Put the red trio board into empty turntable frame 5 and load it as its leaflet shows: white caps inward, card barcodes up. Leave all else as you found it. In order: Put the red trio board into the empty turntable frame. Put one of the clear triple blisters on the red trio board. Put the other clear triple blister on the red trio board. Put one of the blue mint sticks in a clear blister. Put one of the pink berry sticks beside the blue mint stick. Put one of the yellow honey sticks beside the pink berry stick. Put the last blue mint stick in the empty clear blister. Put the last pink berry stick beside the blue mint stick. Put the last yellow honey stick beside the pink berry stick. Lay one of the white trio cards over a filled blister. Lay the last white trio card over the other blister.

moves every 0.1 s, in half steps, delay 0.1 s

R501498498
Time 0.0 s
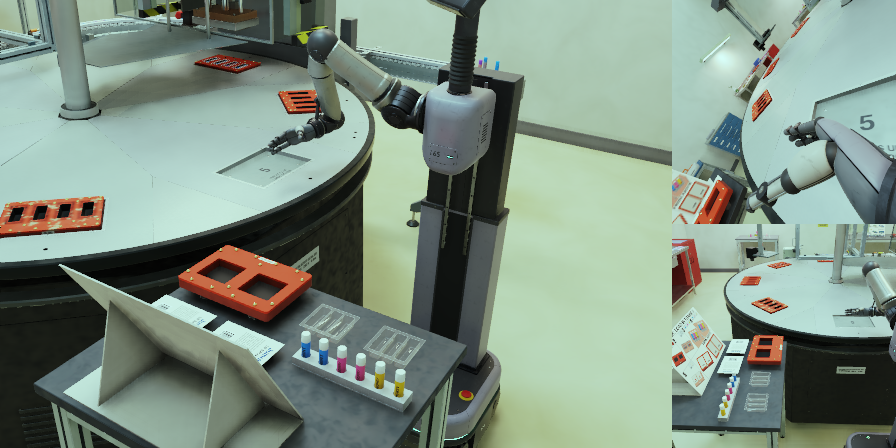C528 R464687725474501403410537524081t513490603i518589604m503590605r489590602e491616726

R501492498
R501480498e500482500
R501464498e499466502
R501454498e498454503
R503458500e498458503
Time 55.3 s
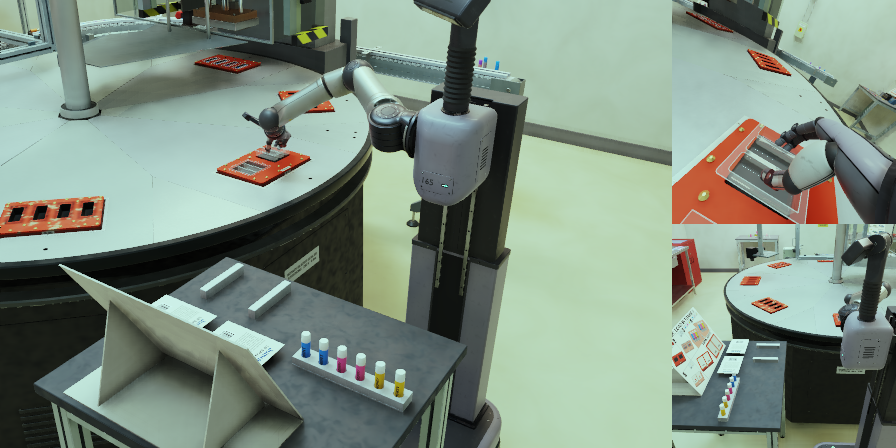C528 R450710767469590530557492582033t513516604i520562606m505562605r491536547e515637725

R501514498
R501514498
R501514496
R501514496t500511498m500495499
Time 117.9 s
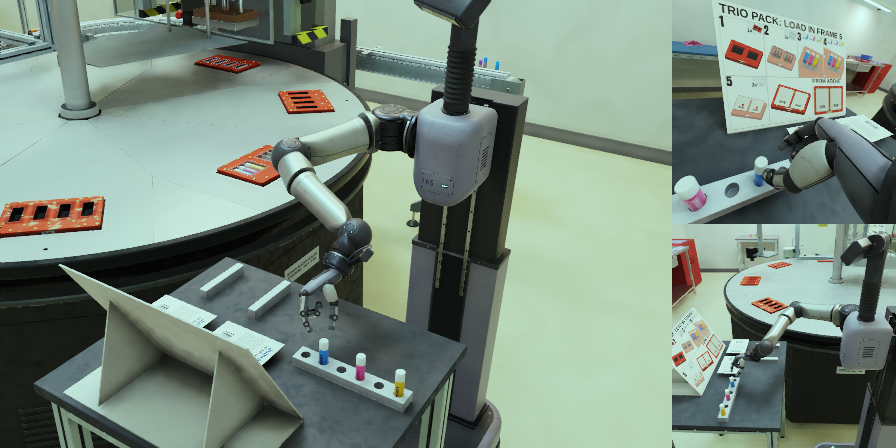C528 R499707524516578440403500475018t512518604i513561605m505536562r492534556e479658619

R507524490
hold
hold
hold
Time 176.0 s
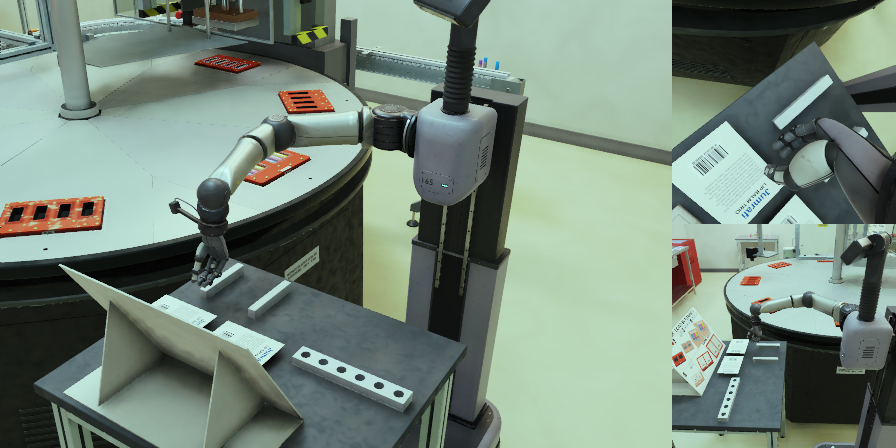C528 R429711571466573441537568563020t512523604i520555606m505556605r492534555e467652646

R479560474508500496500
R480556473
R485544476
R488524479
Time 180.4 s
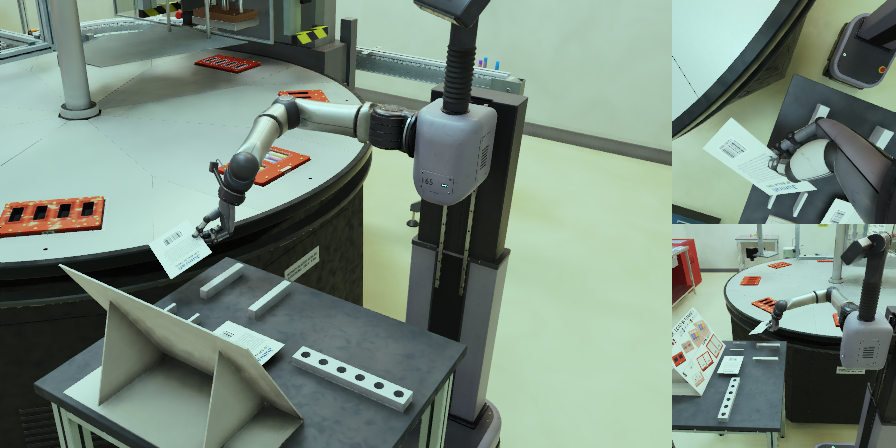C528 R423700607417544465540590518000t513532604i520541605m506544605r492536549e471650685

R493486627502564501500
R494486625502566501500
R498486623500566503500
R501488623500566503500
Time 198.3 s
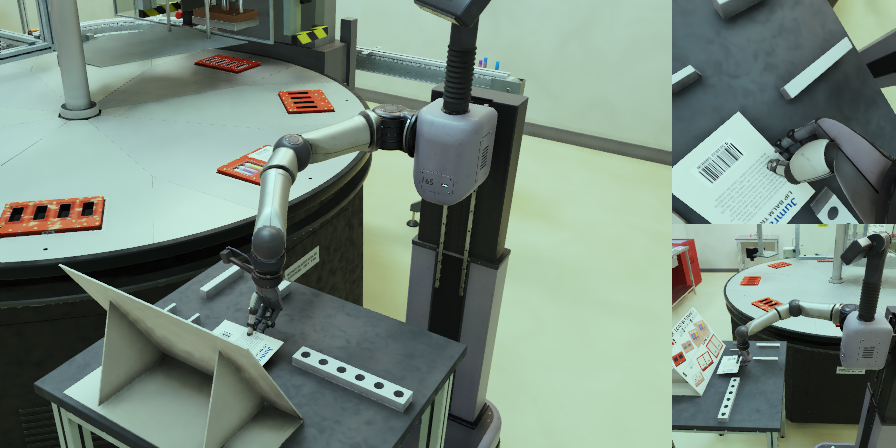C528 R463721541466573441536568564001t513531604i520544605m505544605r492535549e476652622

R511436518462500521500
R516424532459504522500
R510422557463516523500e462470599
R499430582471530519500t500505499
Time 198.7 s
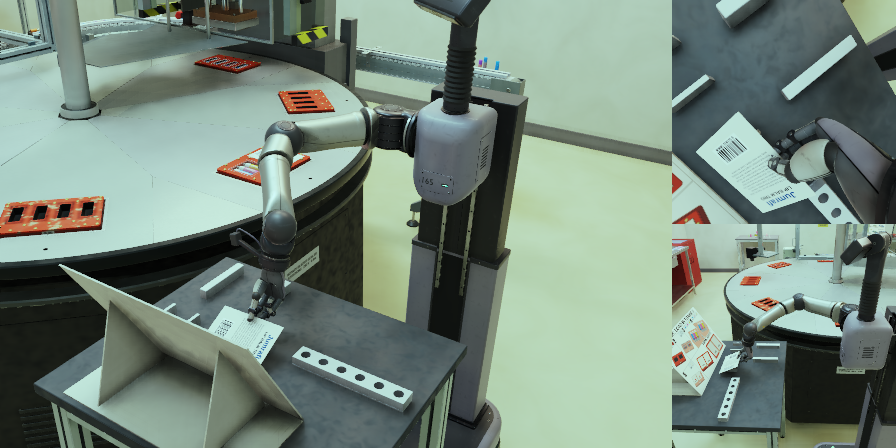C528 R463711544457556429528583549000t513532604i520543605m505543604r492535549e470646634

R484450602482546514500
R472466611491556508500
R464480615496562505500m500498500
R461486616499564502500
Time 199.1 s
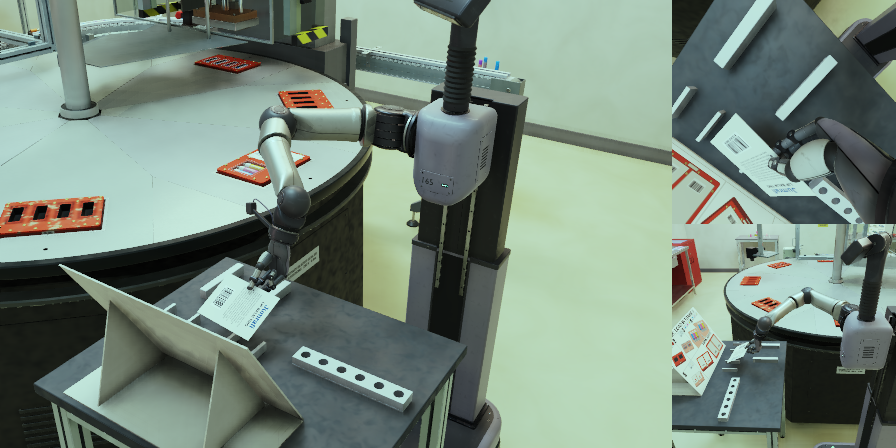C528 R460703560438545437531589533000t513533604i520543605m505543604r492535549e466644648

R461486616499564502500
R460488617500564503500
R458486616500564503500
R457486615500564503500
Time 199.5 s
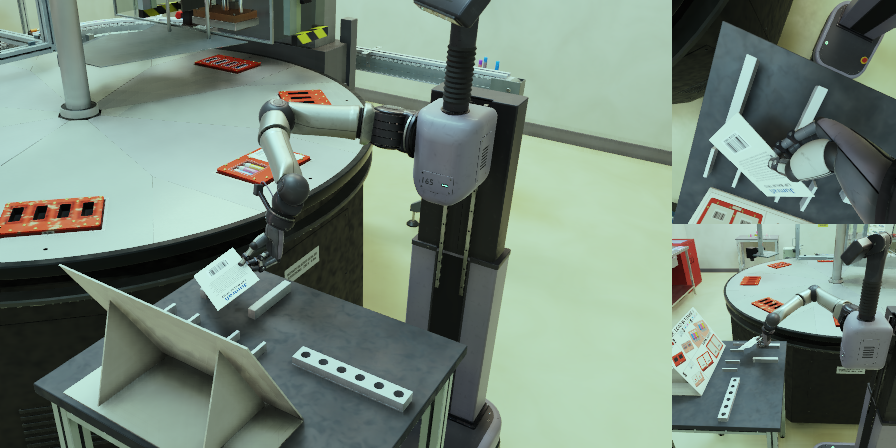C528 R453701579419544461540590520000t513533604i520543605m505543605r492535549e466644660

R457488615502566501500
R457488615502566501500
R458488616502566501500
R460488615500564503500
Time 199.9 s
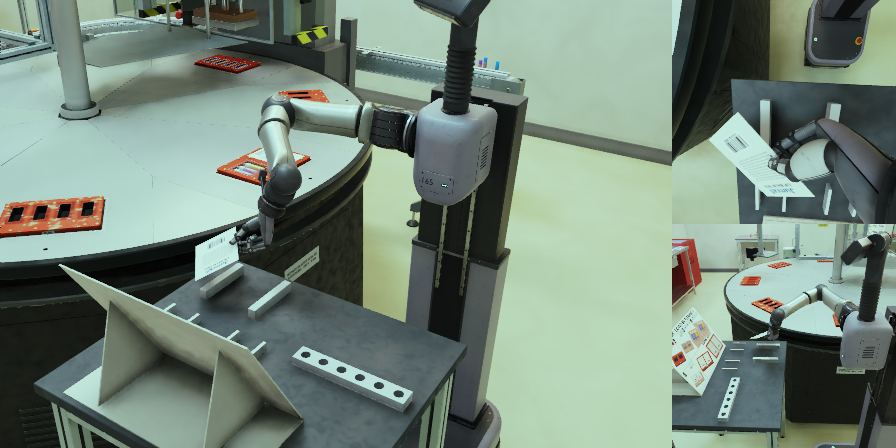C528 R445699598411544492544590505000t513533604i520543605m505543605r492535549e466645670

R461488616500564503500
R461490616500564503500t500506498
R463490617502564501500
R466490617502564501500
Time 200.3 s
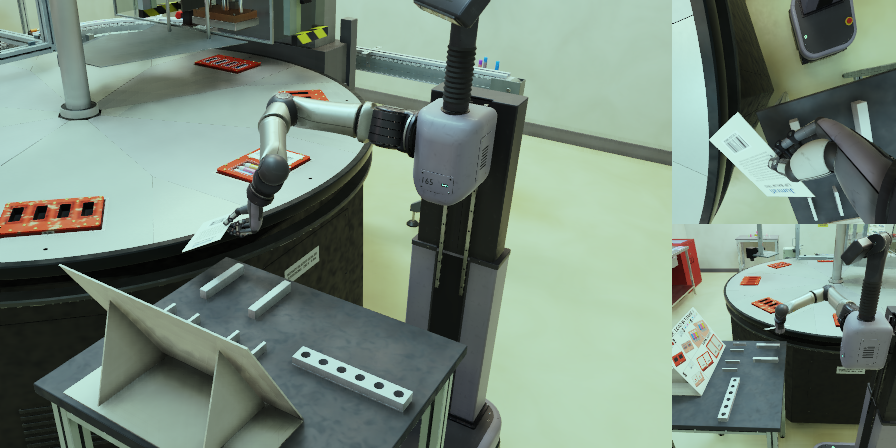C528 R438697617413543523542590490000t513533604i520543605m505543605r492535549e469648681

R467492618502564501500
R470492617502564501500
R470494617503564502500
R472494619503566502500
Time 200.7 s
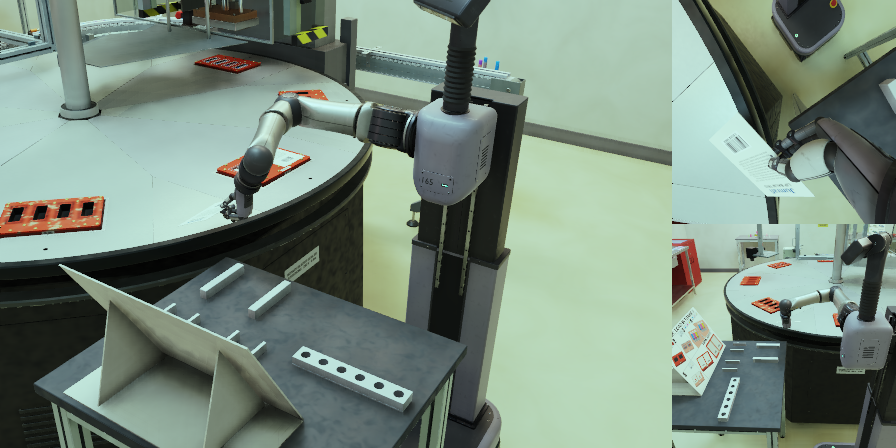C528 R433696637425543551536590477000t513533604i520543605m505543605r492535549e472651690

R473494620503566502500
R476496622502564501500
R478496623502564501500
R481496623502564501500
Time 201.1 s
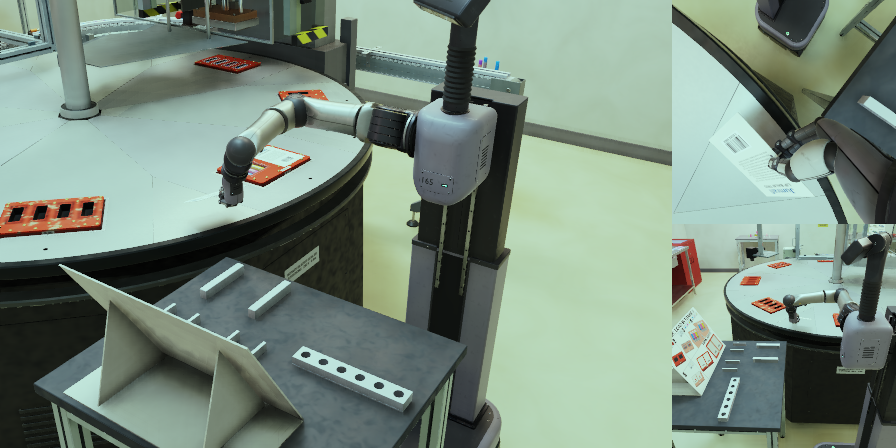C528 R429696657448542574525591467000t513533604i520543605m505543605r492535549e477654697

R482496624503564502500
R484498622503564502500
R486500626503564502500e521504528
R488500626503564502500e519502524
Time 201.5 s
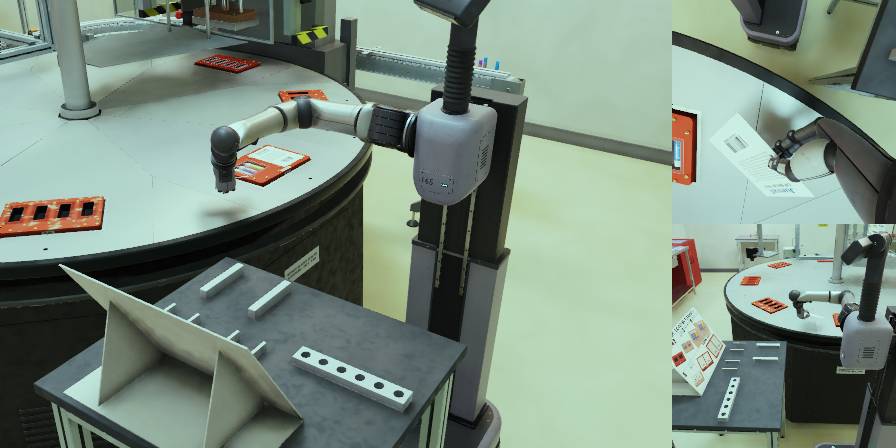C528 R427695677476541588512591461000t513533604i520543605m505543605r492535549e481656702

R490500627504564501500
R492500628503564500500
R493500627503562500500
R495502624502560501500
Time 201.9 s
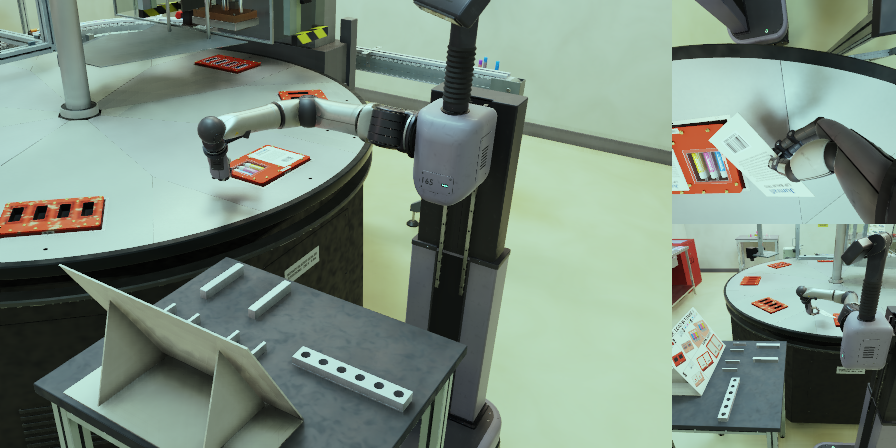C528 R426696697508539592498592461000t513533604i520543605m505543605r492535549e483656705

R498502613503554502500
R501502603503550502500
R501500586504542501500
R500500570503534500500
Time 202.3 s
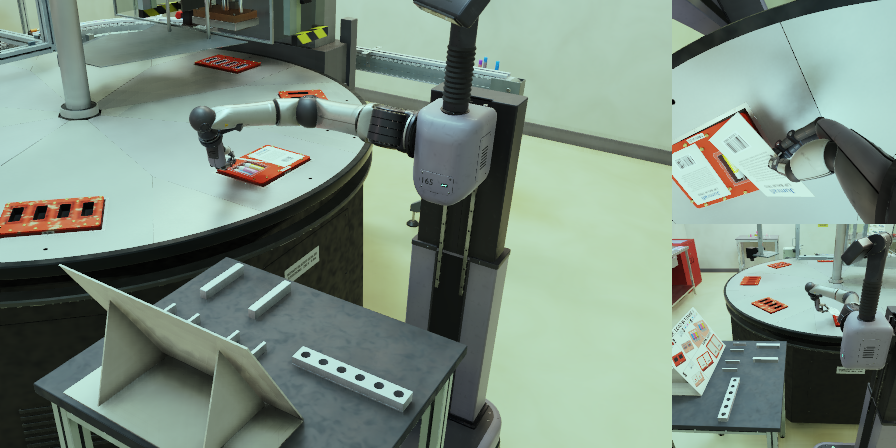C528 R426696715535539585486592464000t513533604i520543605m505543605r492535549e483656705

R502500551503524500500
R501500536502516501500
R502498521502510501500
hold
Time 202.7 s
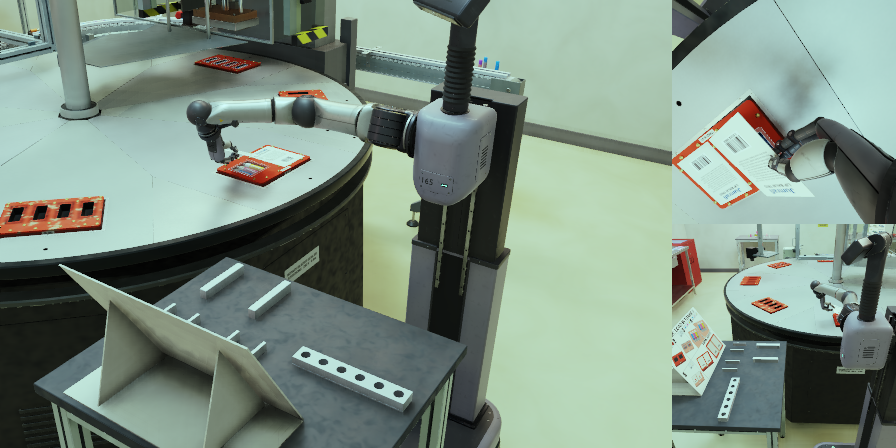C528 R427697724547538580481593467000t513533604i520543605m505543605r492535549e482656703

hold
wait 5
R502498497
hold
R501500496
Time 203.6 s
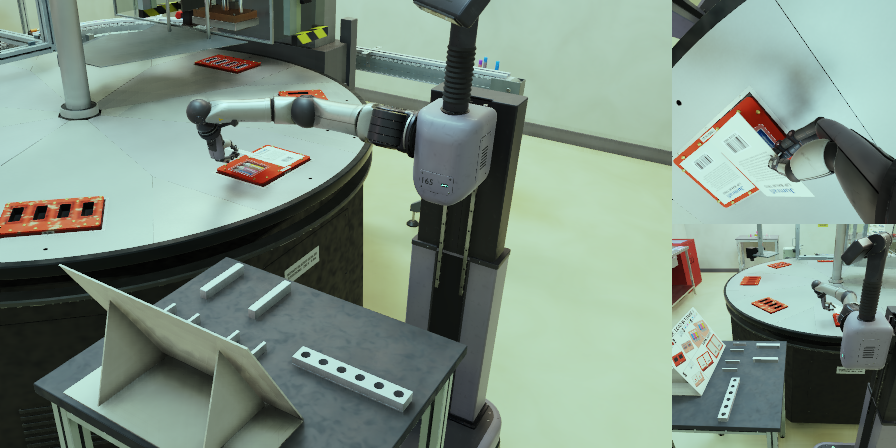C528 R426696724548538579480593468000t513533604i520543605m505543605r492535549e481656703

hold
R501498496
R502498497
hold
hold
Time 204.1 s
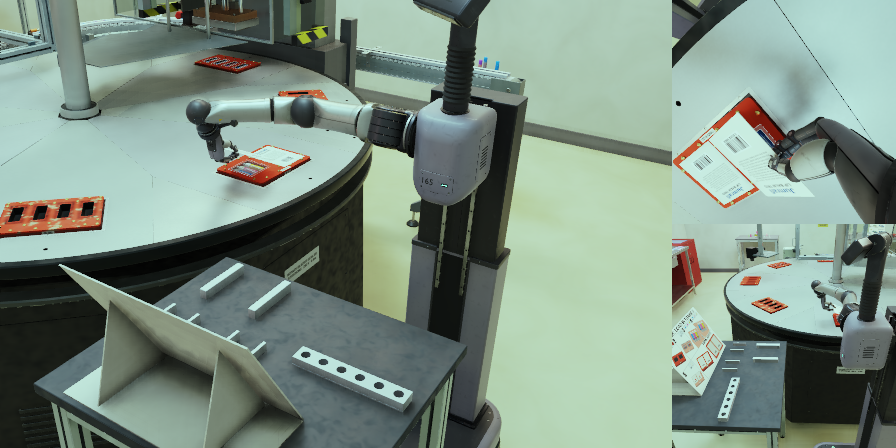C528 R426697724548538579480593468000t513533604i520543605m505543605r492535549e481656703

R508508506
R514520518
R522536531500502500500
R527548537
R523548532502502501500
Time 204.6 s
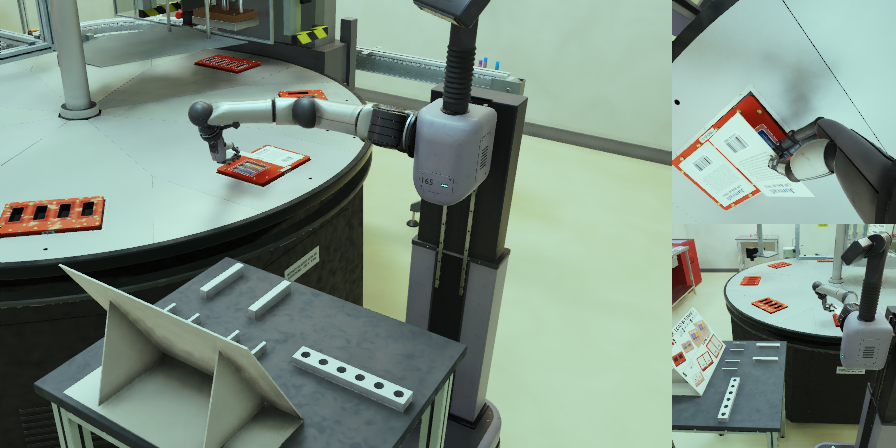C528 R428700727548538579480593468000t513533604i520543605m505543605r492535549e483657705

R517542520
R510528510
hold
hold
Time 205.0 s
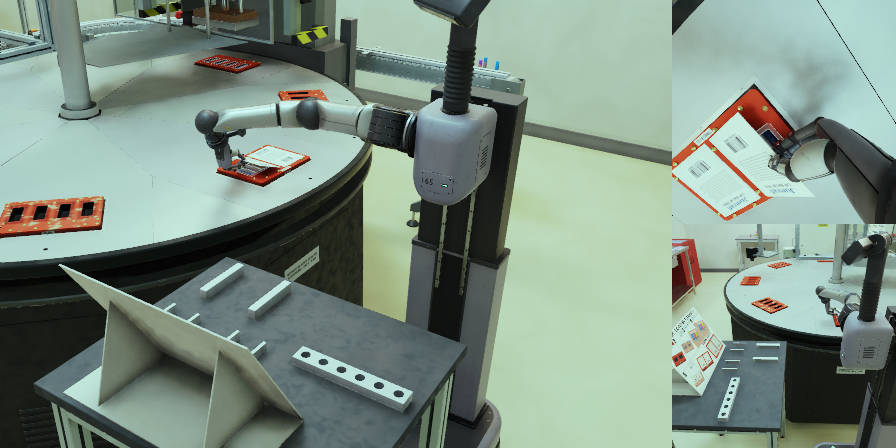C528 R431707731548537579480593469000t513533604i520543605m505543605r492535549e485659707

hold
hold
R504492501492500504500t500505498i500499500
R506490505484500508500t500502500m500499500
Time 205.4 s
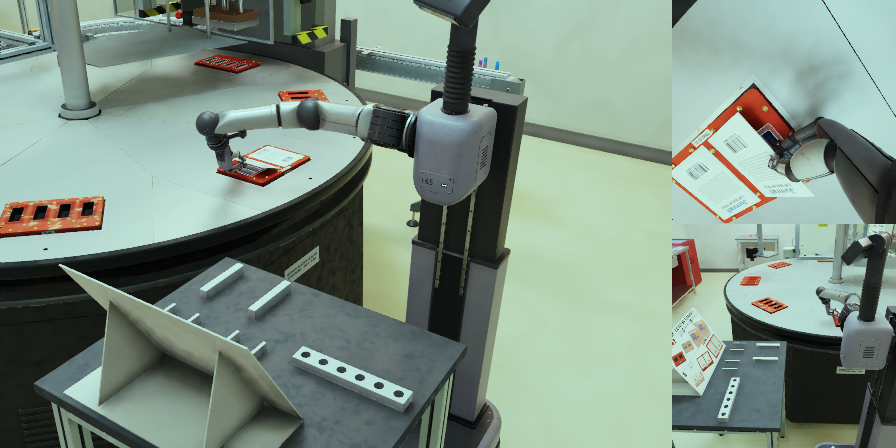C528 R431707731548537579480593469000t513533604i520543605m505543605r492535549e485659707

R508490506479500512500t500499500i500501500m500501500
R505494506476500515500t500498500i500502500m500502500
R505498504476500515500t500497500i500504500m500504500
R505500504476500515500t500495500i500505500m500505500
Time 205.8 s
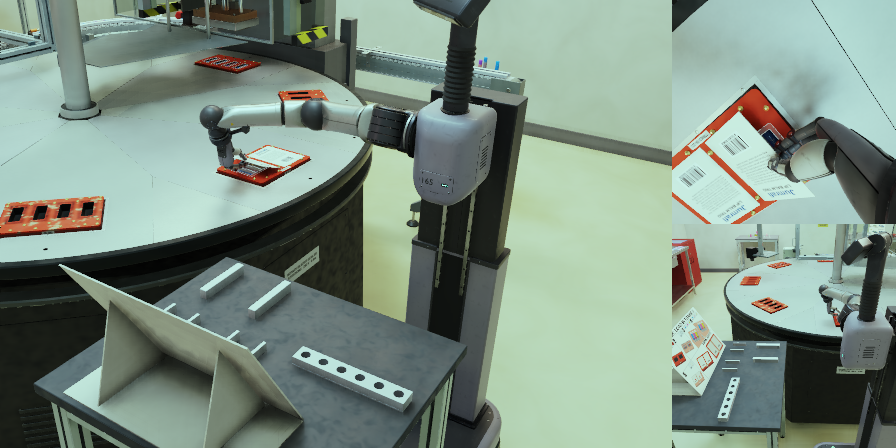C528 R431706732545549574474587459001t513531604i520544605m505545605r492535549e489660711

R505500504476500515500t500488500i500513500m500513500r500499503
R505500504476498515500t500481500i500516500m500519500r500499504
R505502504476500515500t500485500i500518500m500518500r500499505
R505502504475498514500m500511500
